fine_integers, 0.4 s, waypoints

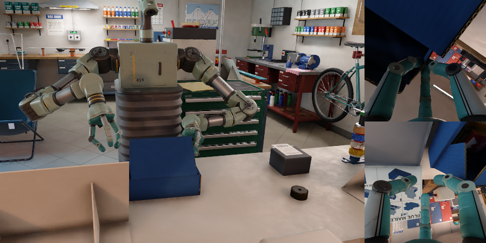R 528 -190 1018, 60 23 -77, 20 89 42, 36, tips 0 -26 146, 23 13 147, -23 13 146. L 508 104 965, 96 -26 -11, 3 48 -88, 0, tips 0 5 145, 9 -5 147, -6 -3 145. Base. Camera 1458 -171 1393, -92 23 -30, 23 97 2
52828,-19015,101847,4328,24623,4627,3612,0,-2567,14611,2272,1288,14666,-2285,1320,14641,50822,10398,96504,-7074,16396,-9995,0,0,539,14524,908,-549,14683,-556,-269,14536,0,0,0

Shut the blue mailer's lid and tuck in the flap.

52312,-18189,104380,2656,26831,3693,3624,0,-2569,14610,2269,1282,14671,-2316,1361,14707,50871,10411,96398,-7072,16437,-10008,2445,0,-1476,13190,-1948,1167,12282,1984,1183,12299,0,-7,0
